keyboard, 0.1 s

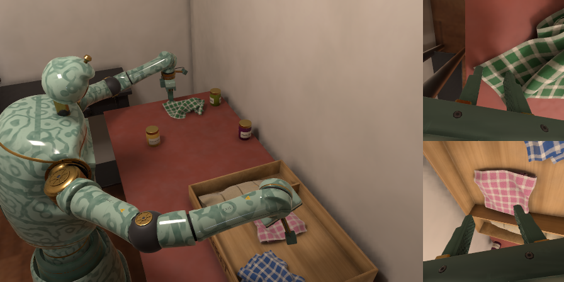R 191 746 656, 25 82 51, -83 46 -32, 60. L -212 884 1537, 0 100 -1, 25 -1 -97, 32. Base. Camera 906, 0 60 80, 100 1 0

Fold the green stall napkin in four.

R> a9 r6 w6 j2 L> f2
